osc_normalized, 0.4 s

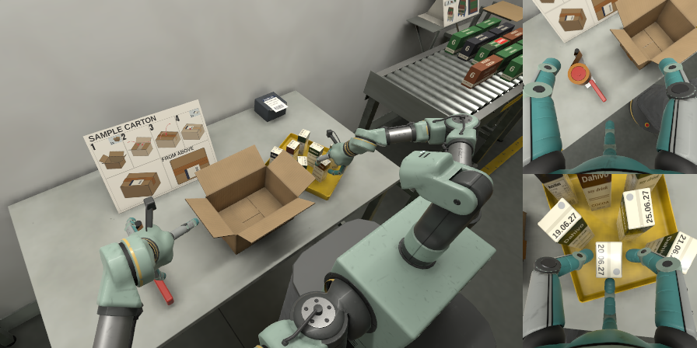R 510 -347 99, 50 6 -87, -33 -91 -25, 54, tips 0 -36 146, 30 17 146, -30 17 146. L 401 356 346, 52 -37 -77, -19 -93 32, 142, tips 0 82 147, 71 -41 147, -71 -41 147. Base. Camera -22 440 1015, 51 -44 -74, -60 -80 6

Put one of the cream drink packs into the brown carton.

[0.002, 0.000, -0.007, 0.000, 0.000, 0.000, 0.28, 0.000, 0.027, 0.003, -0.028, -0.017, 0.003, 0.028, -0.015, 0.003, 0.000, 0.000, 0.000, 0.000, 0.000, 0.000, -1.00, 0.000, 0.000, 0.000, 0.000, 0.000, 0.000, 0.000, 0.000, 0.000, 0.000, 0.000, 0.000]
